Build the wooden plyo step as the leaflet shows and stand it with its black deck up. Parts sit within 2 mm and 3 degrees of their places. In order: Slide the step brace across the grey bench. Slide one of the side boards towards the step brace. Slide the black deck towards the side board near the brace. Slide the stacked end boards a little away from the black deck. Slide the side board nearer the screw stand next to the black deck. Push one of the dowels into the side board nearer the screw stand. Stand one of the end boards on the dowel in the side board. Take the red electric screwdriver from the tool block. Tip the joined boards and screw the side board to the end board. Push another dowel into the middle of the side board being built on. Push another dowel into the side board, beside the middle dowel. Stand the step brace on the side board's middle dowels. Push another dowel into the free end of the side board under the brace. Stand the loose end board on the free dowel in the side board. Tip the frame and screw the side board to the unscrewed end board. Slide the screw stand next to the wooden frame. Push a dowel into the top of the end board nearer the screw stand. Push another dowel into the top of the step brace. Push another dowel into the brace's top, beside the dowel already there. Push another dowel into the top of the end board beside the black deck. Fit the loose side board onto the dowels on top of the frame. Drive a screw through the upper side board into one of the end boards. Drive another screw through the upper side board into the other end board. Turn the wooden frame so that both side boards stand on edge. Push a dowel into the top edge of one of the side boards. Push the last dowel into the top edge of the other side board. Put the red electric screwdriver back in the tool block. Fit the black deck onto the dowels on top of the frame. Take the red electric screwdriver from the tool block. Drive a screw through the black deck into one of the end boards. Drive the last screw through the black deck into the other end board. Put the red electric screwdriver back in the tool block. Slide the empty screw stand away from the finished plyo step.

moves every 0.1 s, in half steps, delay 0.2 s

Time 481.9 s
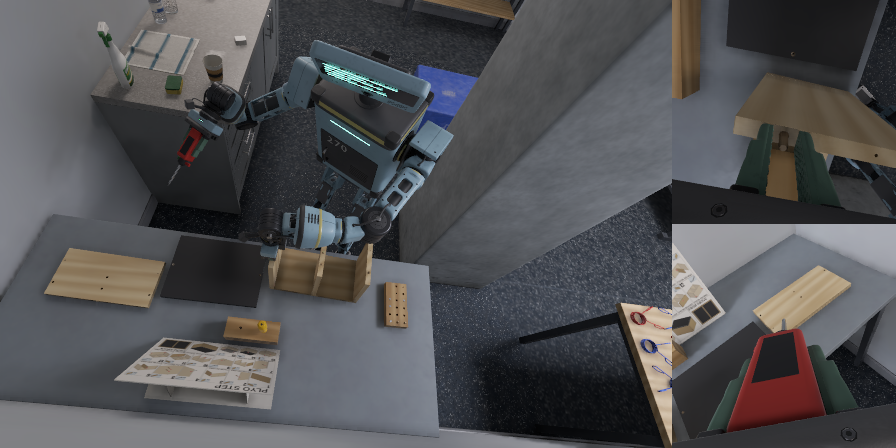C560 R406722433453557433418500558042e439754515 L484760362500600499512501599021e560708369

L500476494
L499482485
L498490482
L499500485
L499508492
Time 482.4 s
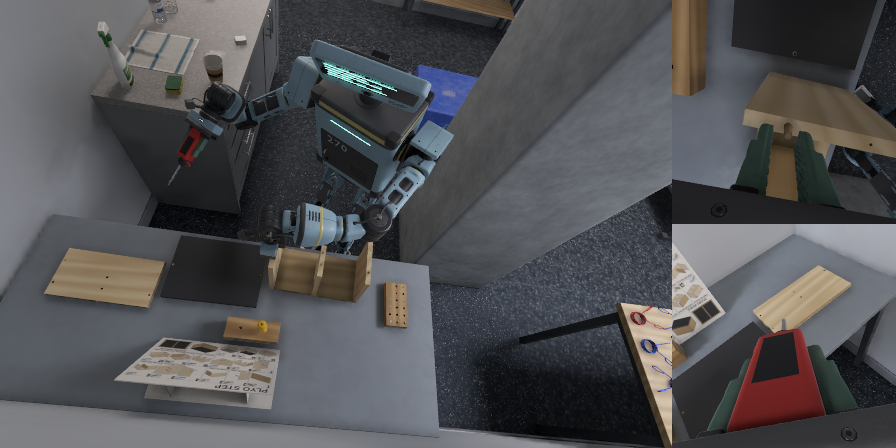C560 R406722433453557433418500558042e439754515 L483754360500600499512501599021e559705370

L501516497
L500522500
L500524500
L500530500
L499542498
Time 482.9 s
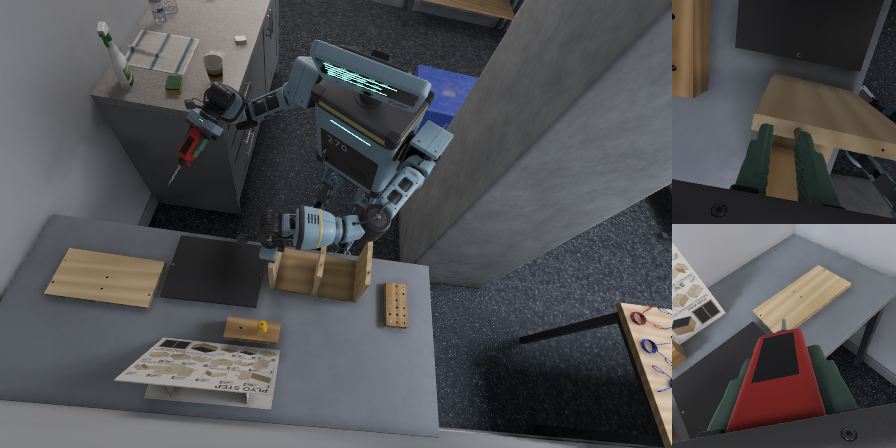C560 R406722434453557433418500558042e439754515 L483757358500600499512501599021e559706370

L499546498e502516499
L499542498
L501538497
L501528497
L499514498
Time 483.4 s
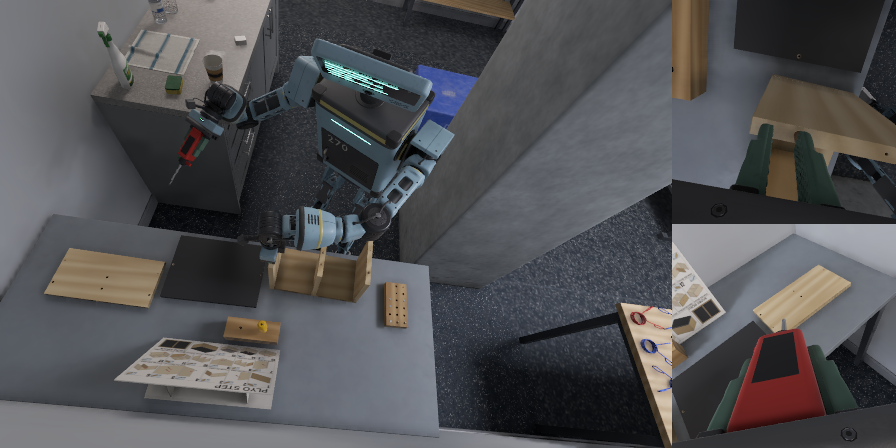C560 R406722434453557433418500558042e439754515 L483758358499600500512500599020e559707370

L499494498
L500472500
L502454499
L503458501
L501478502
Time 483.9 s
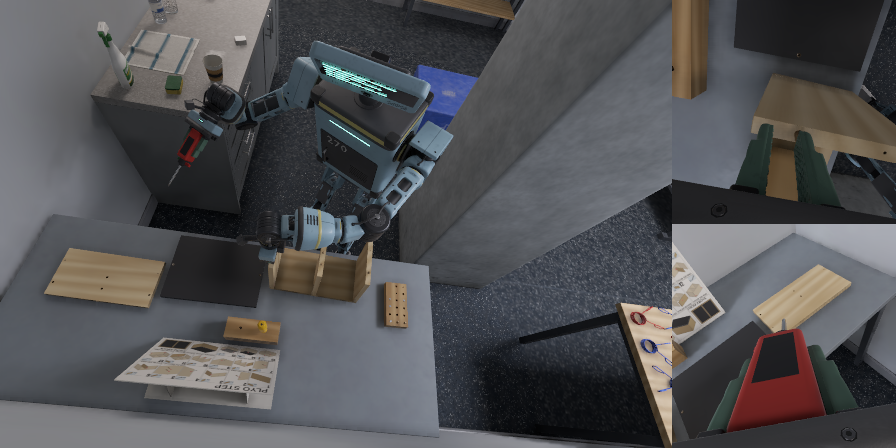C560 R406722433453557433418500558042e439754515 L483755358500600500512500599021e559704369

hold
hold
hold
hold
hold
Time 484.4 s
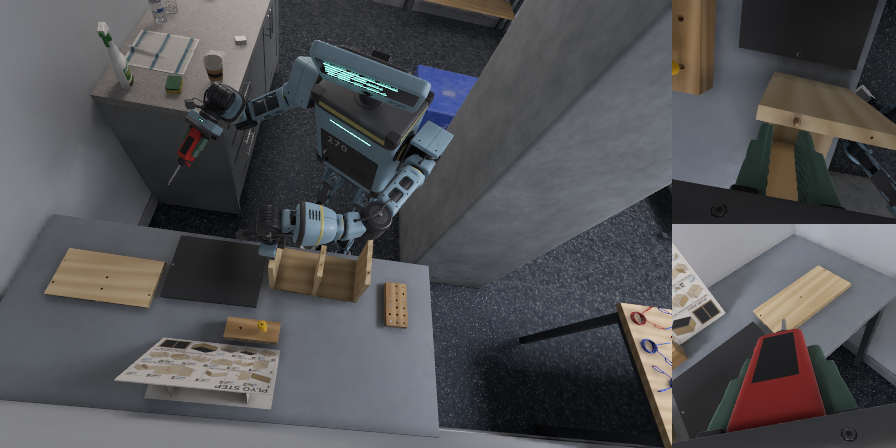C560 R406722433453557433418500558042e439754515 L483750358500600499512501599021e559703370

L500504500
L502504499
hold
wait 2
L500512500
L497524499
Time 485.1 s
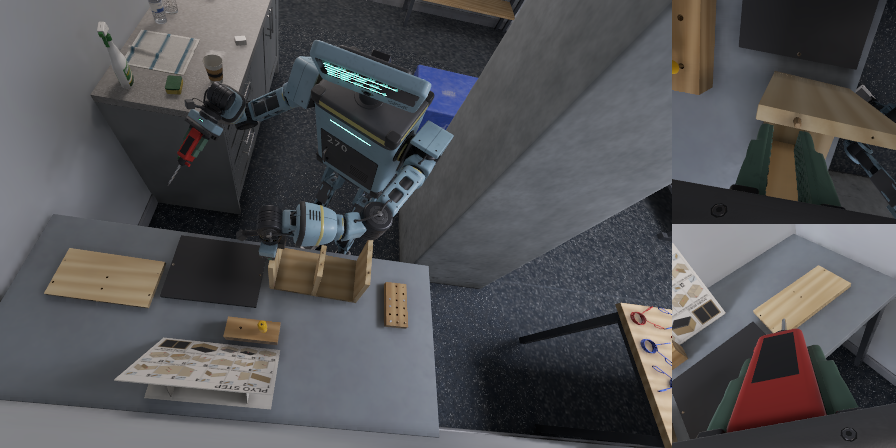C560 R406722433453557433418500558042e439754515 L483751358500600499512501599021e559703370

L497528499
L497524499
L500520500
L500518500
L500518500
